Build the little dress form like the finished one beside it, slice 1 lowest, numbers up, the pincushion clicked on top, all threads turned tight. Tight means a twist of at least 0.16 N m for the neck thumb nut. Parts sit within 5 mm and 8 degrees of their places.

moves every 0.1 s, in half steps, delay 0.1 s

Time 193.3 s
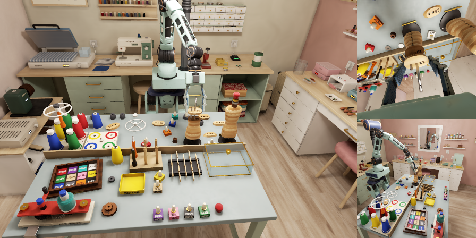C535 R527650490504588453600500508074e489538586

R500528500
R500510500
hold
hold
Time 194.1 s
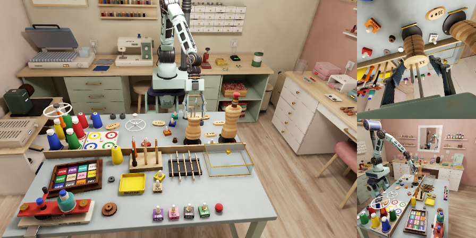C535 R527658490504588453600500508087e491540582

R501496503
R499476513
R501460529503500499500
R510476556507500500500
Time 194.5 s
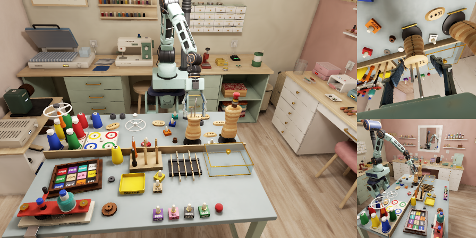C535 R527656491504588453600500508087e491539585

R522506578513498501500
R532536586518498502500
R534552585521500501500
R535560583522500502500
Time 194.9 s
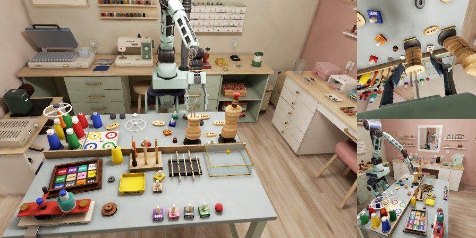C535 R531656506504592461600500509087e491537592

R535562583522500502500
R534560582521500501500e512512470
R534560582521498501500e514516466
R534562585521498501500e520518463
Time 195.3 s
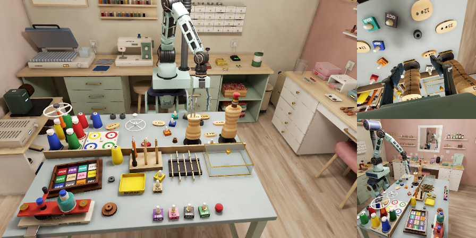C535 R539669525502597475600500509087e494539587

R536562586521500501500
R535560583521500501500
R533556579521498501500
R528546565518498502500
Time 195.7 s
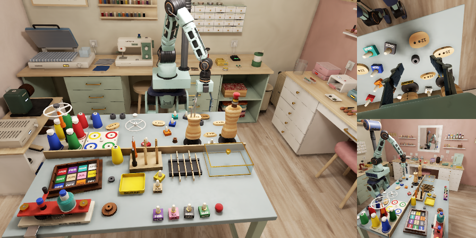C535 R546683543501600490600500509087e500543579

R519532545512500500500
R510516522
R502504508503500499500
hold
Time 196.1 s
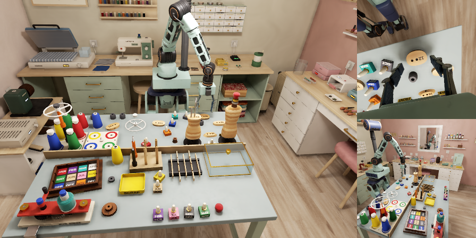C535 R550690554500600499600500509087e505547574

hold
R501520498
R500538500
R500546500
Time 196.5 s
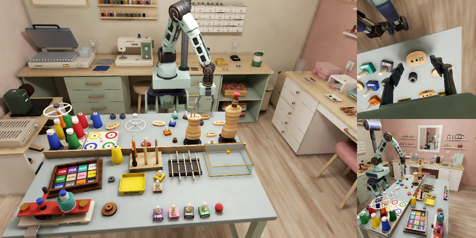C535 R550691554500600500600500510087e506548573

R500540500
R500528500
R500518500
R500508500
